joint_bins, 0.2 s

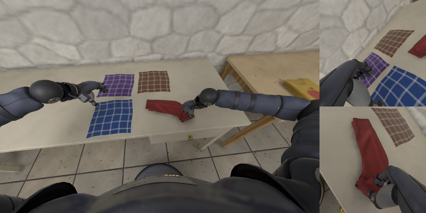R joints 67 59 -90 121 55 -64 45, 423 -204 838, -27 -12 -95, 87 39 -30, 0, tips 17 44 121, 18 61 126, 5 58 125, -13 53 122, -28 55 109. L joints 78 77 -85 126 55 -48 41, 497 262 972, 13 -5 -99, -93 34 -14, 69, tips 15 -4 124, 21 -89 125, 4 -89 125, -12 -89 122, -27 -90 109. Torso joints 694. Base. Head -5 55. Camera 122 -6 1394, 57 -5 -82, -9 -100 0

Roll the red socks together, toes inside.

134 114 128 111 153 110 117 0 128 128 128 128 127 128 128 128 128 128 128 128 128 128 128 128 128 128 128 128 128 128 185 128 128 128 128 128 128 128 128 128 128 128 128 128 128 128 128 128 128 128 128 128
